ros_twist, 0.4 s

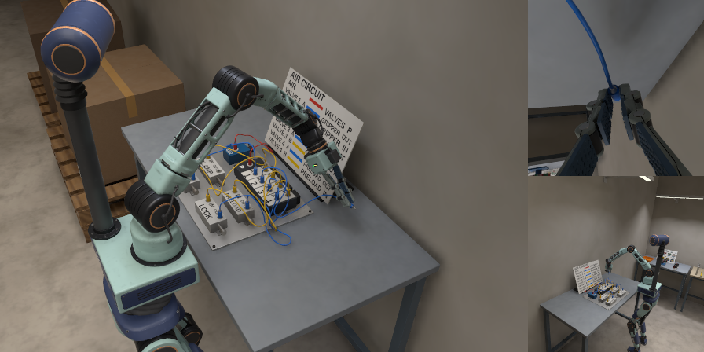R 634 -35 124, 26 -58 -77, 92 40 1, 12. Base. Camera -199 -984 1161, 39 69 -61, 88 -48 1

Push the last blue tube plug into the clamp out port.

twist: {linear: {x: -0.138, y: 0.084, z: 0.146}, angular: {x: 0.40, y: 0.09, z: -0.84}}
gripper: {position: 0.001}
cmd_vel: {linear: {x: 0.000, y: 0.000}, angular: {z: 0.000}}
